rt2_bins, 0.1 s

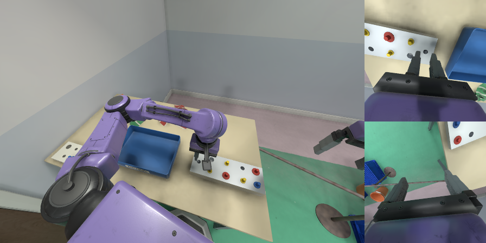R 498 -312 1039, 0 0 -100, 0 100 0, 94. L 351 73 925, -1 -1 -100, -20 98 -1, 26. Base. Head 28 48. Camera 120 37 1390, 59 31 -74, 47 -88 0

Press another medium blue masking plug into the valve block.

0 128 128 128 128 128 128 0 130 145 129 128 128 128 184 128 128 128 128 128
